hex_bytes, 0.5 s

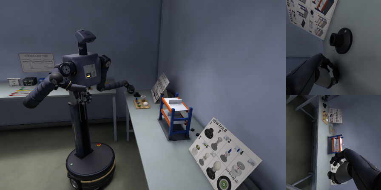R -349 472 996, 49 82 -31, 57 -3 82, 24, tips 15 28 124, 24 67 126, 6 66 126, -10 40 66, -21 39 60. L -135 840 2107, -20 82 54, -94 0 -34, 12, tips 15 -29 125, 15 -67 126, 6 -43 74, -10 -40 66, -21 -39 60. Base. Camera 855, 1 38 92, 100 -3 0

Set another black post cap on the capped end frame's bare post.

800800800800800800C0780080080080080080080080080080080080080080080078C801759800800800FFF8197227C781B8CC7C08027FF7BA8048087C78057F47BB800800800
